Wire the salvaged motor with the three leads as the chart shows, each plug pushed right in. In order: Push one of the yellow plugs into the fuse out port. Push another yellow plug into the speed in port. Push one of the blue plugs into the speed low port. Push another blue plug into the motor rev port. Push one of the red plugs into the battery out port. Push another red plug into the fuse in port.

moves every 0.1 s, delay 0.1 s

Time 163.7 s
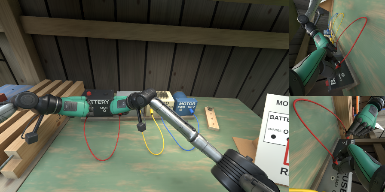C531 R478599371495578562400500492003t516534624i516560625m507545563r490543556l478541551e566584294 L446591356499572570400504495003t515466624i516440625m507456565r490458558l478459552e395564246 E482521

Rt500513496i502487496
Rt500514495i502485495
Rt501519493i503481492
Rt502528488i505472487
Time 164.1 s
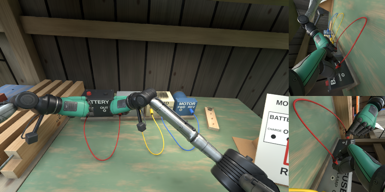C531 R478599371494578563400500492002t516534624i516560625m507545563r490543556l478541551e566584294 L446591356499572570400504495003t515466624i516440625m507456565r490458558l478459552e395564246 E482521

R501501503t503530487i506470485
hold
R501500504
R501500505t502530486
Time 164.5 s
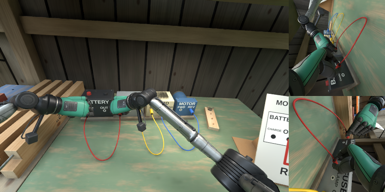C531 R478599371494578562400500492001t516535624i516559625m507545563r490543556l478541551e566584294 L446591356499572570400504495003t515466624i516440625m507456565r490458558l478459552e395564246 E482521

R502500507
R502501508
R503500510500500500500
R503500511
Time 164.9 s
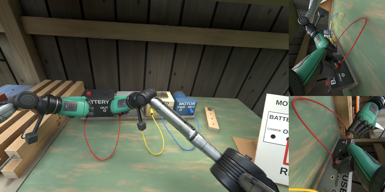C531 R478599372494578562400500491001t517536624i516559625m507545563r490543556l478541551e565584295 L446591357499572570400504495003t515466624i516440625m507456565r490458558l478459552e395564246 E482521

R503501512
R503502511
hold
hold
hold
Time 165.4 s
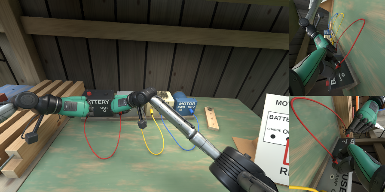C531 R478600374494578562400500491001t517536624i516559625m507545563r490543556l478541551e565583296 L446591357499572570400504495003t515466624i516440625m507456565r490458558l478459552e395564246 E482521

R503501507t502523491i504477490
R503501506t500508498i501492498
R503500505t500499500i501500500
R503500504t500499500i501501500
R503501503t499498500i500501500
R503499500t500497500i500501499
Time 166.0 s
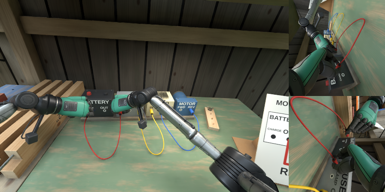C531 R479599373494578562400500491004t517534624i516563626m507545563r490543556l478541551e565583295 L446591356499572570400504495003t515466624i516440625m507456565r490458558l478459552e395564246 E482521

R503489496t500493500i500504499m500500502r500499501l500499501
R504479494t499492500i499505499m500499506r500498504l500499504 L502499500
R511473492501500501500i499505500l500499503 L510500503498498501500
R520476491502499502500i499502500m499500506r500497504l501499506 L520502506496497502500
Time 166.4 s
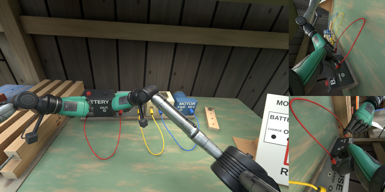C531 R480595372494578563400500491012t517528624i516567625m507544565r490542558l478540553e566582295 L446591356499572570400504495003t515466624i516440625m507456565r490458558l478459552e395564246 E482521

R531480491502499502500t499499500m499500506r500499505l501499504 L528507510494497502500t499494498
R536484492502499503500i500499500m500500502l501499504 L530512512494498502500
R532488493502499503500m500500502r500501503 L521516512
R523492495m500500502 L510516511499499501500t501492498i501508498m500499500r500499499
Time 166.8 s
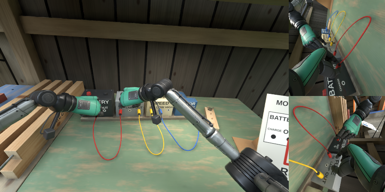C531 R492586368490575565401496490016t516525624i515570625m506543572r490540564l479539559e580582291 L457596361495577564400500491003t514466624i516440625m507456565r490458558l478459552e402564255 E482521

R512495497r500500501 L502513510t501491497i501509497m500499499l500500499
R504498499500500500500r500500501 L500507510t501495498i501506498
L499503507l501500500
R500500500 Lm500500501
